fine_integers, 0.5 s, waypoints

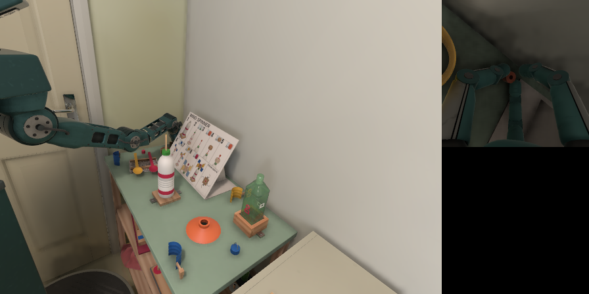R 770 -192 23, 42 -57 -71, -50 -80 34, 17, tips 0 -18 153, 13 7 153, -16 9 153. Base. Camera -305 -602 587, 88 19 -43, 26 -96 11
76987,-19162,2339,24591,-5393,7788,1726,0,-1773,15269,1290,745,15272,-1574,909,15312,0,0,0

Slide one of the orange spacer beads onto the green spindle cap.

76754,-18977,2925,24511,-5601,7717,0,0,-708,14655,-347,-223,14396,28,-8,14353,1,0,4
